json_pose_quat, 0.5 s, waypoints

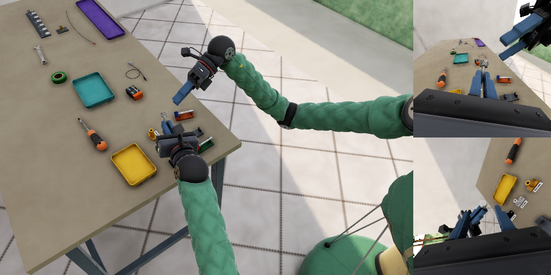R 789 -383 1014, 68 60 -43, 7 -62 -78, 55. L 822 -316 972, 37 -91 -17, -91 -32 -25, 7. Camera 719 282 1646, -2 -63 -78, -100 3 0
{"right": {"position": [0.789, -0.383, 1.014], "rotation": [0.413, -0.834, 0.130, -0.341], "gripper": 0.055}, "left": {"position": [0.822, -0.316, 0.972], "rotation": [0.288, 0.572, -0.506, 0.577], "gripper": 0.007}}

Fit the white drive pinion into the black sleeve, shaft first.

{"right": {"position": [0.810, -0.367, 1.000], "gripper": 0.044}, "left": {"position": [0.822, -0.317, 0.972], "gripper": 0.000}}
